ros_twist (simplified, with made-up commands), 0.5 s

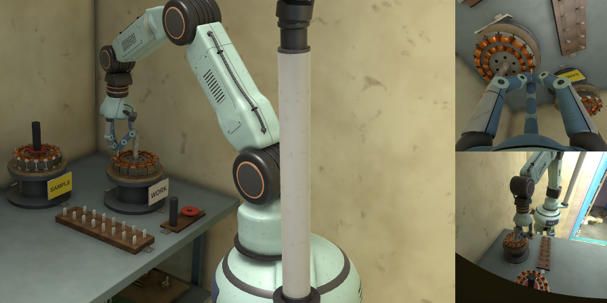R 404 -375 190, 0 -1 -100, 98 19 0, 1, tips 0 -7 146, 6 5 145, -10 6 147. Base. Camera 6 1157 806, 5 -93 -37, -99 -8 7

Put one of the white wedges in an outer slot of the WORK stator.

twist: {linear: {x: 0.013, y: 0.001, z: -0.032}, angular: {x: -0.04, y: -0.02, z: -0.02}}
gripper: {position: 0.000}
thumb: {thumb_x: 0.000, thumb_y: 0.000, thumb_z: 0.000}
index: {index_x: 0.000, index_y: 0.000, index_z: 0.000}
middle: {middle_x: 0.000, middle_y: 0.000, middle_z: 0.000}
cmd_vel: {linear: {x: 0.000, y: 0.000}, angular: {z: 0.000}}
